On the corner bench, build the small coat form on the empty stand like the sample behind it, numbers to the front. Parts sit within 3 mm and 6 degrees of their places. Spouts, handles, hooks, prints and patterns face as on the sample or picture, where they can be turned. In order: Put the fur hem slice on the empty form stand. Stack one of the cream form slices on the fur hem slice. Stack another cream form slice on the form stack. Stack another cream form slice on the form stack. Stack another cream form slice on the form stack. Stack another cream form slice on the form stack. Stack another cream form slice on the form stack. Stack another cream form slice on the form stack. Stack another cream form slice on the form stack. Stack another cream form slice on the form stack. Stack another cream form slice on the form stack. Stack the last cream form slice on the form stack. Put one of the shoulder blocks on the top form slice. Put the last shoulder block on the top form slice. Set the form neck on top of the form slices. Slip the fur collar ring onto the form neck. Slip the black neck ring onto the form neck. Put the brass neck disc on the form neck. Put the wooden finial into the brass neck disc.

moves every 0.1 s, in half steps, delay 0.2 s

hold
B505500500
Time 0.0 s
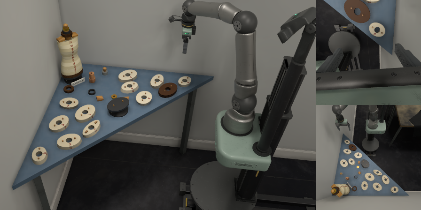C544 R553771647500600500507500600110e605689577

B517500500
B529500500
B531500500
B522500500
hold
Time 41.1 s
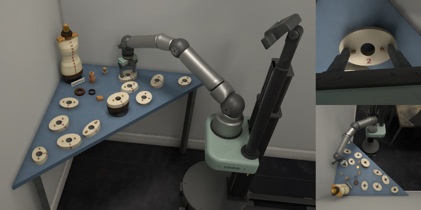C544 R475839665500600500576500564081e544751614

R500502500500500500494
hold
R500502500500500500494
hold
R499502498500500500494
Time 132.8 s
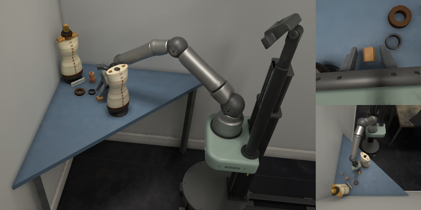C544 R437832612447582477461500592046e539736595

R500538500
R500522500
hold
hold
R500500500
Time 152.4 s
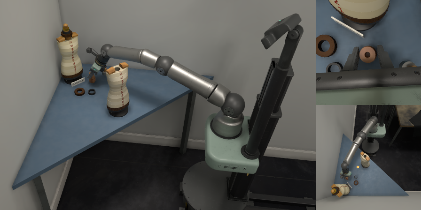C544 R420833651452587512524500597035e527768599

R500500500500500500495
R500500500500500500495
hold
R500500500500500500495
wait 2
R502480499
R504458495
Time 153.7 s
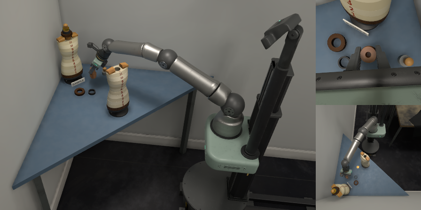C544 R424819646451586512524500597029e529755595

R537418453
R537418453
R534416453
R536418455
R537418453
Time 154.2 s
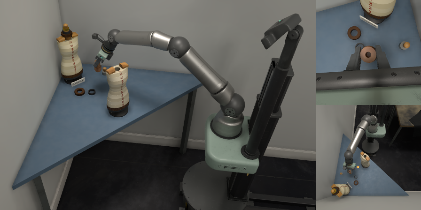C544 R434796633451586512524500597029e540729584

R536418455
R534418453
R536420452
R538420451
R539428446
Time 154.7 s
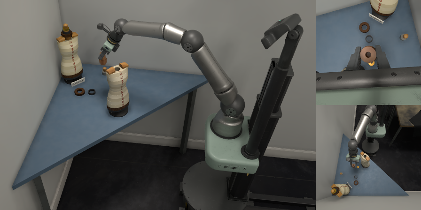C544 R444773620451586512524500597029e552713574

R544438443
R549450436
R554460430
R551470432
R544482443
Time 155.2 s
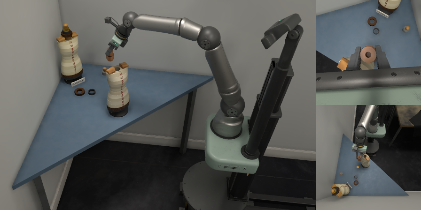C544 R455757606451586512524500597029e568702565

R527500463
R512516483
R502516496
hold
hold
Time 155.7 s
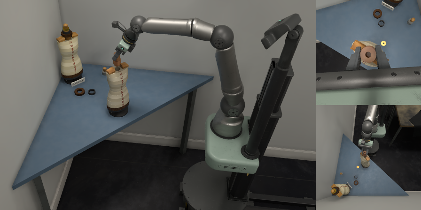C544 R465755593452587512524500597029e580697560

R500514500
R500526500
R498526501
R500518500
R500510500
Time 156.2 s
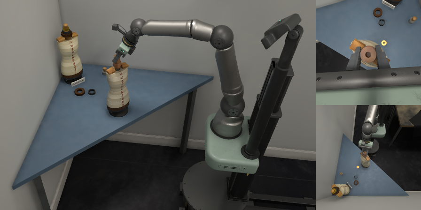C544 R465758593452587512524500597029e580697560

hold
hold
hold
R500514500
R500526500
R500520500
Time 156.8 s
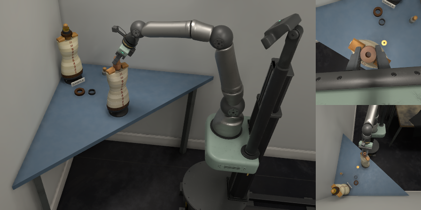C544 R465760593451587512524500597029e579697560

hold
hold
R500502500
R500502500500500500521
R500500500
R500498500
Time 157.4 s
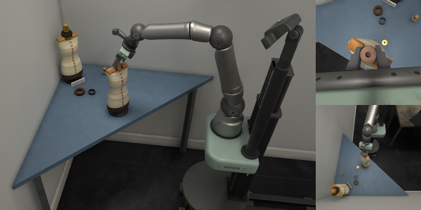C544 R465764593451587512524500597029e579697560

hold
hold
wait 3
R500478500
R498458501
R496456505496504501500
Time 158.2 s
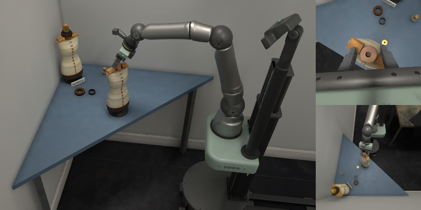C544 R465764593451587512524500597050e579697560

R490470513491512502500
R475500530481524508500
R460528546470536511500
R453544557465544510500
R451546558461548512505
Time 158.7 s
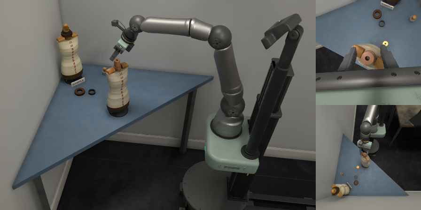C544 R462756596450586510533508594050e577698561

R451546558461548512500
R453546560460546511509
R451548558459546509500
R453548557458546508513
R452550550458544508500
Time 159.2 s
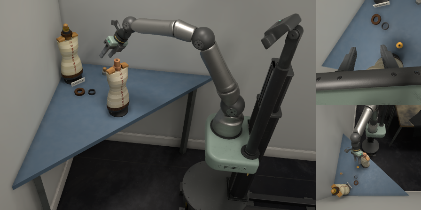C544 R449768612444583502566543561050e561707569

R452552542458544508511
R453556534457544506500
R454562526455544504504
R455566514457542503500
R457570506457542503500
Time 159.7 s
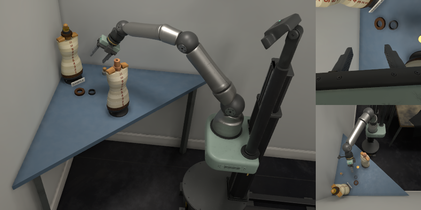C544 R436783625439579494579562506067e547720581

R456574499454542503500
R456576496453542501500
R457576493453540498500
R457576490452540500503
R457578490452538500500
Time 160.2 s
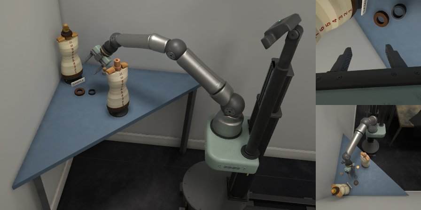C544 R423803627433573487568553449071e536736587

R458576492452538497500
R459572494455536497500
R462564494458532498500
R472550497468524497500
R480536498478516497500
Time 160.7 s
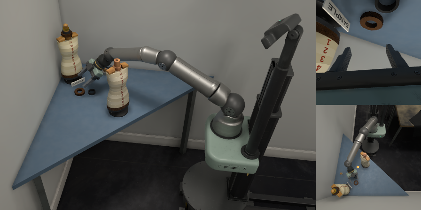C544 R413822625430568480545521414074e527756592

R490516497489508499500
hold
hold
hold
R500518500
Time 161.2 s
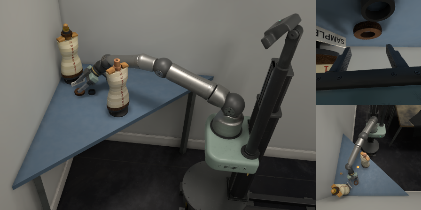C544 R407832624427565477530500405074e524767594

R500536500
R500544500
R499536498
R499520498
hold
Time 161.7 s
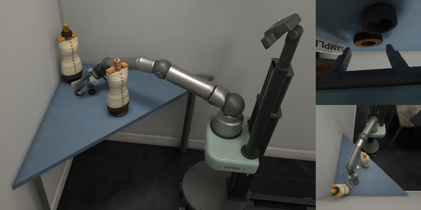C544 R407838623427565477530500405074e524771595

R500500500
hold
R500500500498500501497
hold
R500500500500500500497
R500500500500500500497
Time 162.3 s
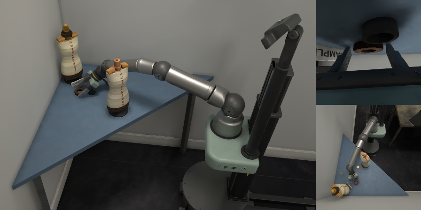C544 R407841623427564476531500405072e524773595

R500500500500500500497
R500500500500500500497
R499500498500500500497
R500500500500500500497
R500500500500500500497
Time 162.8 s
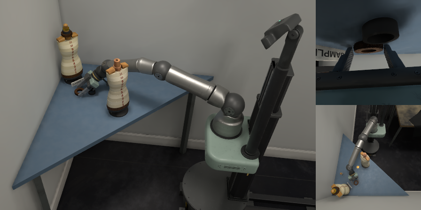C544 R407841623427564476531500405065e524773596

R500500500500500500497
R500500500500500500497
R500500500500500500497
R500500500500500500497
R500500500500500500497
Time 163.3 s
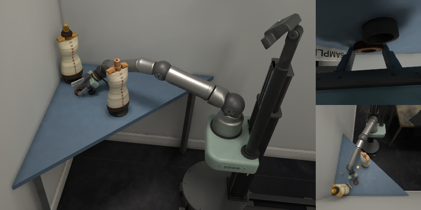C544 R407841623427564476531500405057e524773596

hold
R500500500500500500497
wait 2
R502480499
R506456498
R520438497500502500500e511428484
R535430496500504500500
R545416496502504499500
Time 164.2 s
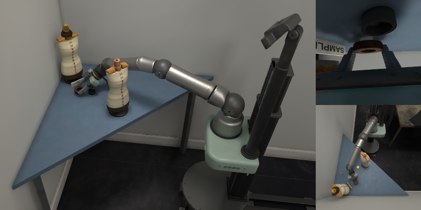C544 R407836623427564477530500405055e524769595

R550412496502504499500
R552410495500504500500
R552410495499504498500
R552410495499506498500
R551410493
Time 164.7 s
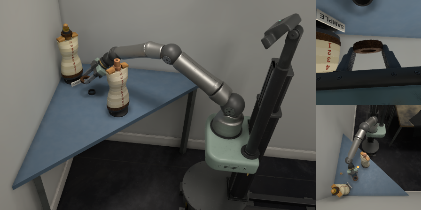C544 R419814622426564480527500404055e534741590

R551408493502504499500
R551410493500506497500
R551410493499504498500
R550410496500504500500
R552408495500506500500
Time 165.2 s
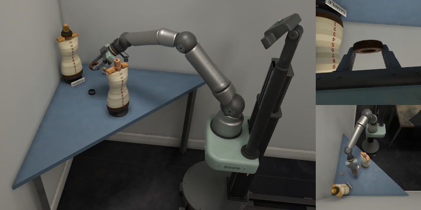C544 R434788620425565484521500402055e548719582

R551410491
R550414489500504500500
R549420485500506500500
R547432469500506500500
R544446453499504498500
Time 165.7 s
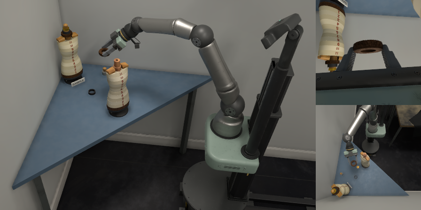C544 R448764618425564487517500401055e564706574

R544460433500504500500
R543474421500504500500
R537484418500504500500
R530492428500504500500
R519508452
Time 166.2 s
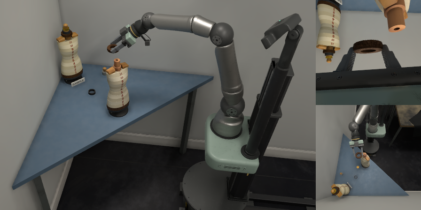C544 R460750606424564490512500401055e582697564

R508520478
R501518494499500498500
hold
hold
hold
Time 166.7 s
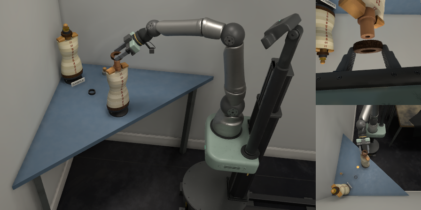C544 R465752592424564492510500401055e591694561

R500514500
R500526500
R500526500
R500518500
R500510500
